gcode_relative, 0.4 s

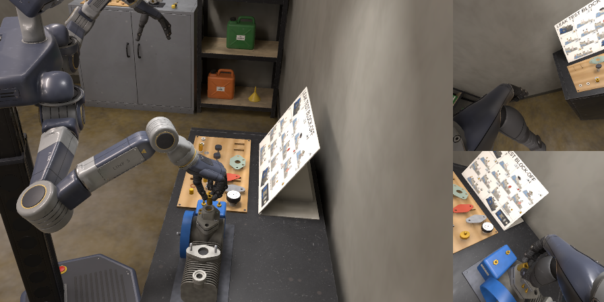R 422 -465 182, 3 -4 -100, 100 -6 3, 7, tips 15 33 125, 24 55 125, 7 55 126, -10 43 57, -22 41 51. L 422 298 359, 0 0 -100, -100 0 0, 96, tips 15 12 123, 21 -106 124, 4 -106 125, -13 -107 122, -28 -104 102. Base. Camera 155 -1294 887, 29 79 -55, 95 -32 4

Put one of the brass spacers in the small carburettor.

T1 G91 G1 X0.4 Y0.1 Z-2.5 A0.0 B0.0 C0.0 S0.0
